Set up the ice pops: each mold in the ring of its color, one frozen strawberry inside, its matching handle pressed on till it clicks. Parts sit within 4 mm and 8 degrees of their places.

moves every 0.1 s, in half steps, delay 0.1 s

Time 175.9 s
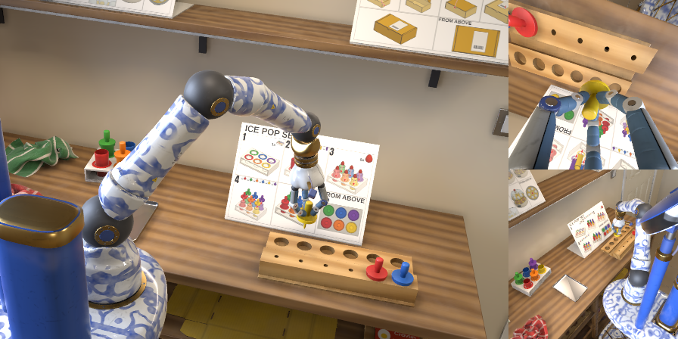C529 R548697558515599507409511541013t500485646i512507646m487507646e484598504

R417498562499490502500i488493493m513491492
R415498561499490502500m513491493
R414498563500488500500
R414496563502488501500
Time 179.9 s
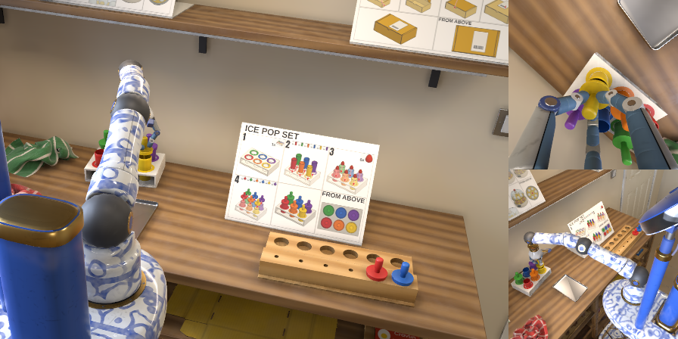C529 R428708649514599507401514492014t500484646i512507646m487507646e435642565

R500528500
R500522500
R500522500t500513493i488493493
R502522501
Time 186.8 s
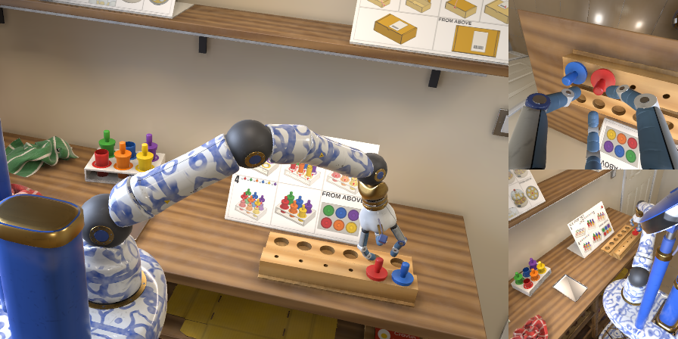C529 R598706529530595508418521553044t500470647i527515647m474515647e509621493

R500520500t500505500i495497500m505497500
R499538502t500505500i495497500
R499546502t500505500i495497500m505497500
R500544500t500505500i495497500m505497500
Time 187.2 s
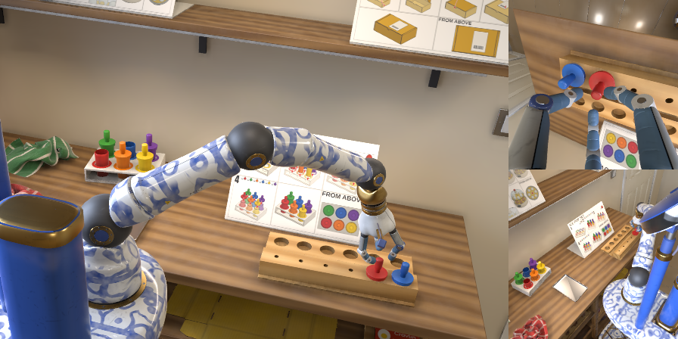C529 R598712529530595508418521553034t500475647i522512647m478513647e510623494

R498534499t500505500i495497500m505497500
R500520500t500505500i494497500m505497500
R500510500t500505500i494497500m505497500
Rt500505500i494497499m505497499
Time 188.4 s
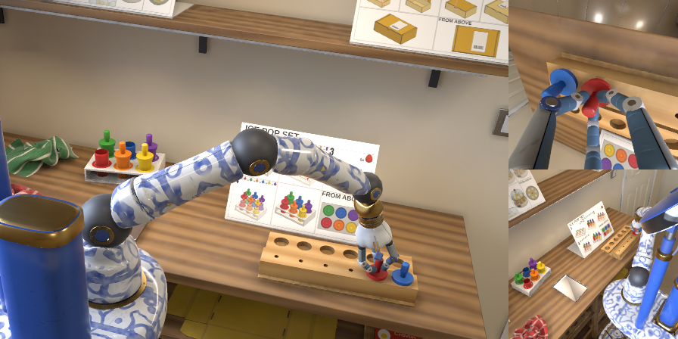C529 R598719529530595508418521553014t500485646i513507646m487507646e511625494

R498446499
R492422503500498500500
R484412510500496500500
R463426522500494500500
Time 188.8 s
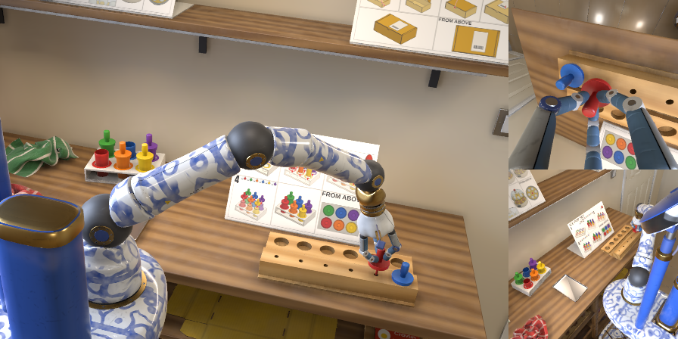C529 R597703530530595509417522552014t500485646i513507646m487508646e507618493

R439452535499492502500
R420476546499492502500
R413492551500492500500
R408498553500490500500
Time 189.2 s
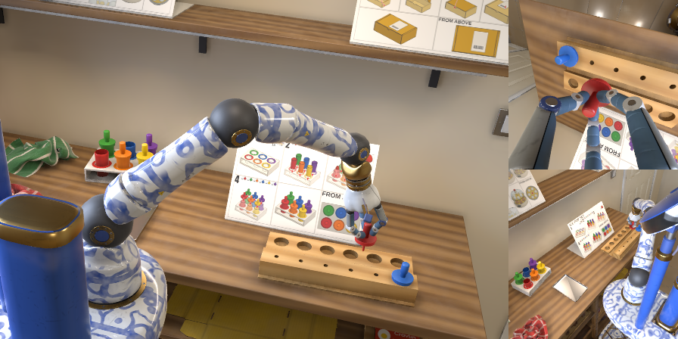C529 R583696538530595510415522547014t500485646i513507646m487508646e496606495

R405498554501488503500
R408498553501488503500
R409500551499490502500
R408498553499488502500
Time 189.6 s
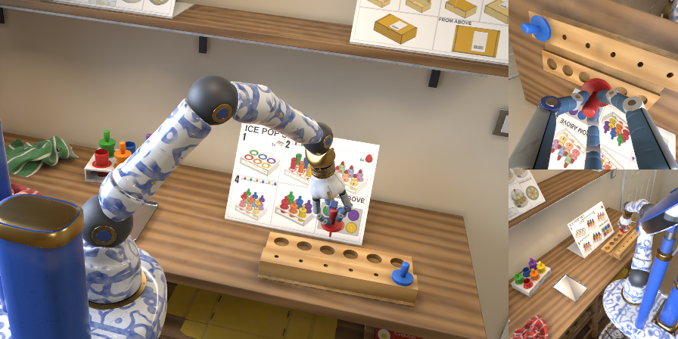C529 R560696551529595513411522540014t500485646i513507646m487508646e486598498

R408498553499488502500
R409498551499488502500
R408498553499486502500
R408498553501486503500
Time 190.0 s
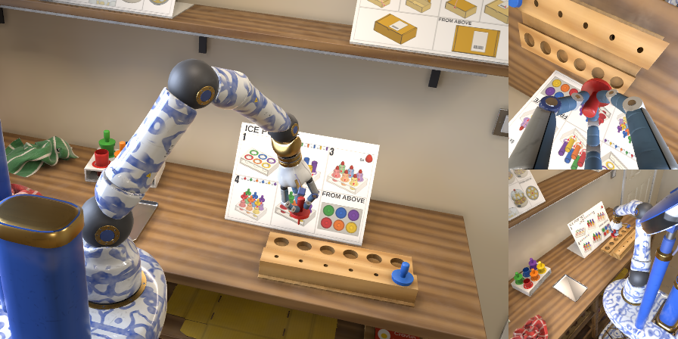C529 R540696563528595515407522531014t500485646i513507646m487508646e476593502

R408498553501488503500
R409498551499486502500i480490488
R409498551499486502500
R408498553500486500500
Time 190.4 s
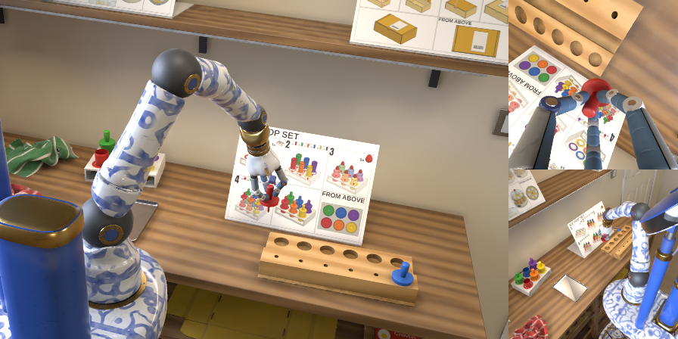C529 R522695573526595517405522522014t500485646i513507646m487508646e469591505

R408498553500486500500
R409498551501486503500
R409498551501486503500
R408498553500486500500
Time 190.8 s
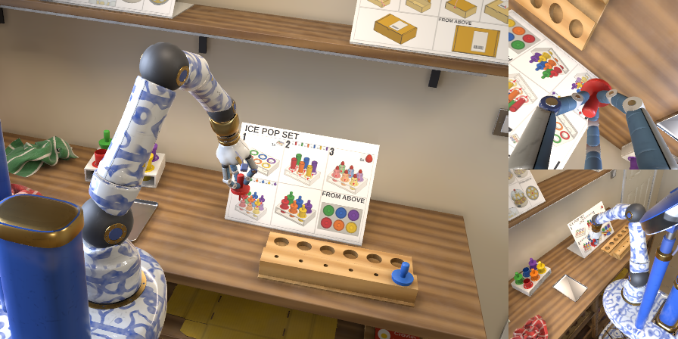C529 R502695585524595520403521512014t500485646i513507646m487508646e463590510

R408498553500486500500
R409498551501486503500
R409498551501486503500
R409498551499486502500
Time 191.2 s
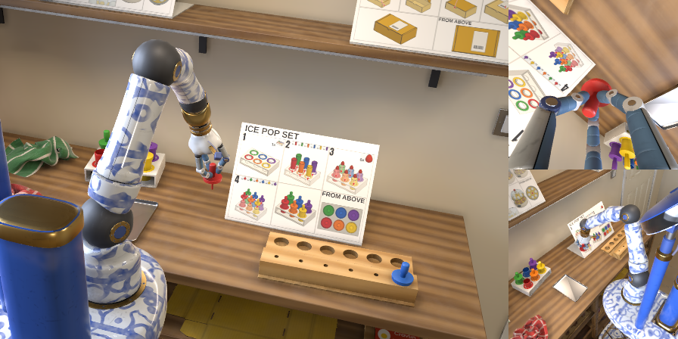C529 R482695597521595523402521502014t500485646i513507646m487508646e459591516

R408498553500486500500e492514536
R409498551502486501500
R409498551502486501500
R409498551502486501500
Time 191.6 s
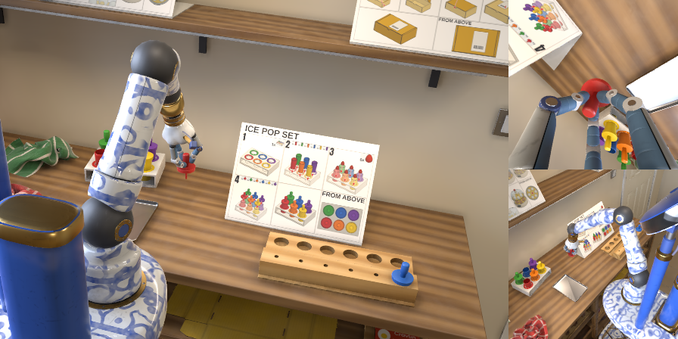C529 R461694609519595524403521492014t500485646i513507646m487508646e456594525

R406498552500486500500
R409496551500488500500
R409498551502488501500
R409498551502488501500
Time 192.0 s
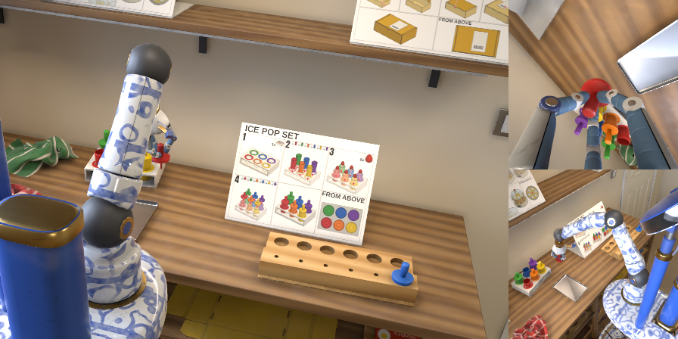C529 R441694621516595526404521482014t500485646i513507646m487508646e451600535

R409498551502488501500
R408498553502488501500
R409498551502490501500
R409498551502490501500
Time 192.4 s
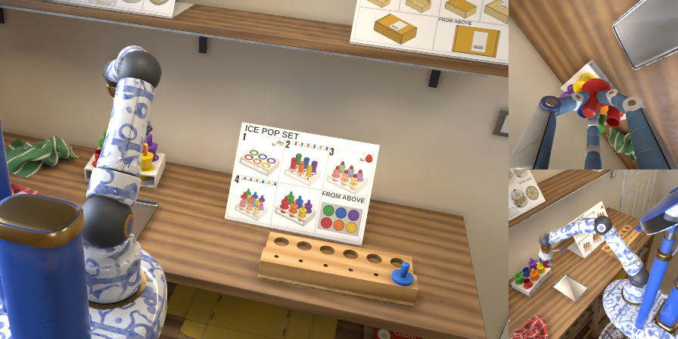C529 R420693633514595527406521474014t500485646i513507646m487508646e442610547

R410498552502490501500
R410498552502490501500
R414502550502492501500
R433514539502494501500
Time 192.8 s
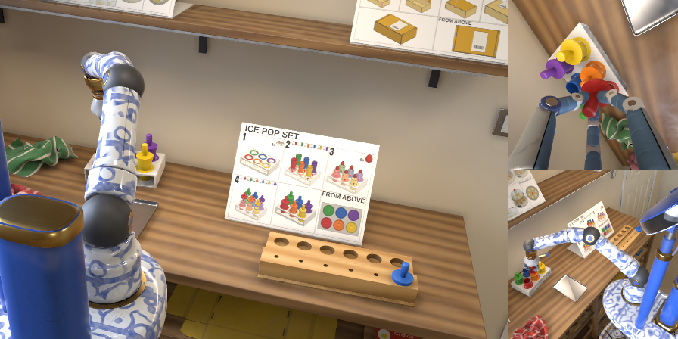C529 R400693645512595528408521467014t500485646i513507646m487508646e428624557

R456524528
R480516515503496499500
R493504505503498499500
R500498500502500501500
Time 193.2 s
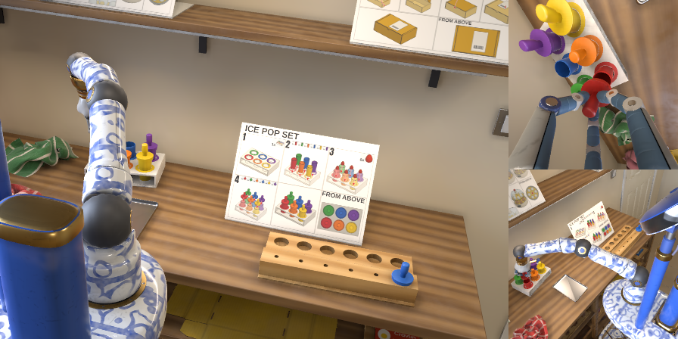C529 R392697650511595529409521464014t500485646i513507646m487508646e422632560

hold
R500504500
R501522503496500503500
R503540504492500503500
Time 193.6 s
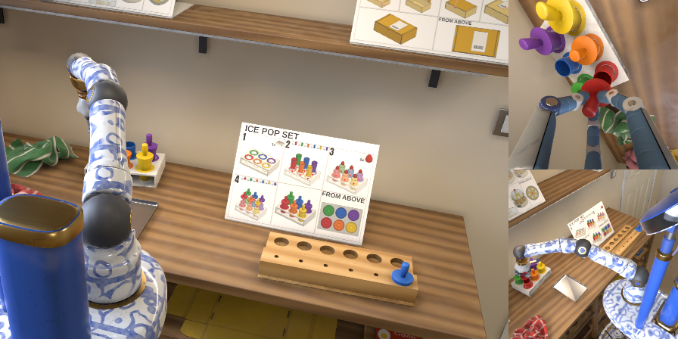C529 R392697650511595529409521464014t500485646i513507646m487508646e422633560

R503546504493500501500
R501544503496500500500
R500534500
R500526500
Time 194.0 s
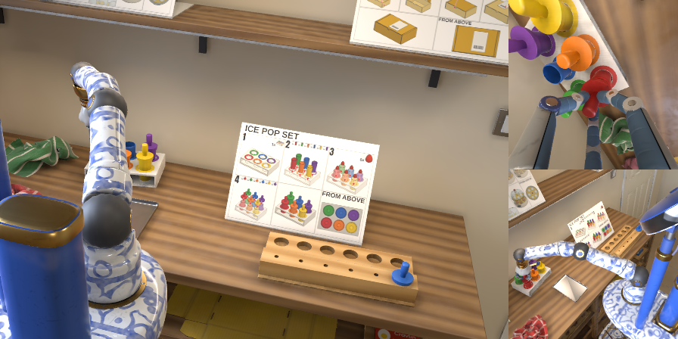C529 R392707650510597524409518463014t500485646i513507646m487508646e421639562

R500524500
R500526500
R502528501
R502532501
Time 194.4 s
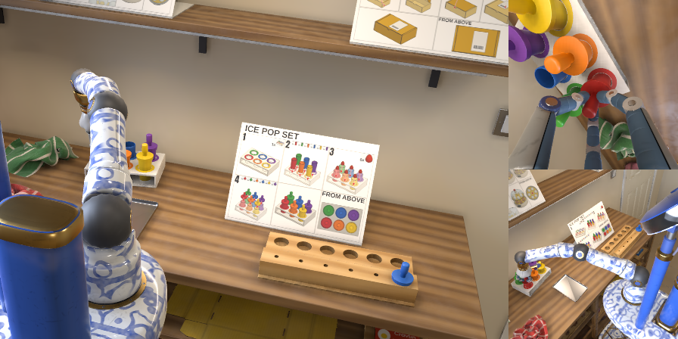C529 R392711650509596525409518464014t500485646i512507646m487507646e422640563

R502532501
R501528503
R501512503
R501494503
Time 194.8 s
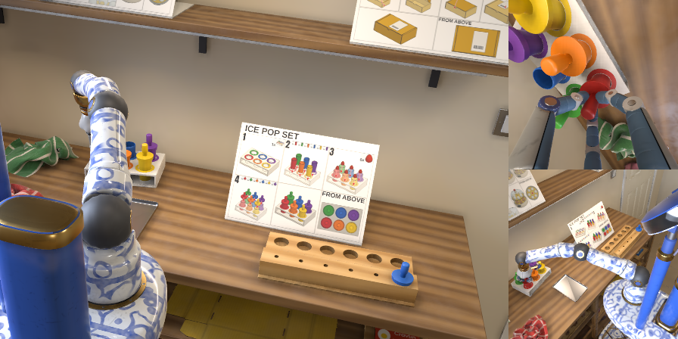C529 R392711650509596525409518464013t500484646i512506645m487506645e422640562

R501478503
R502468501i481490488m520490488
R503474499
hold
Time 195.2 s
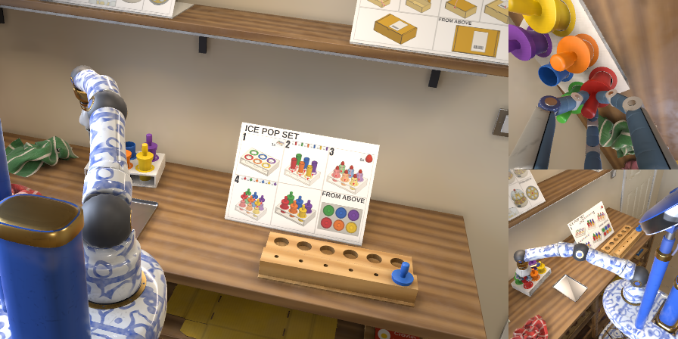C529 R392706651509597524409518463014t500484646i512506646m486507646e421639562

hold
hold
R501512498t500511494i485492491m516492491
R499526497t500504499i495497498m506497498
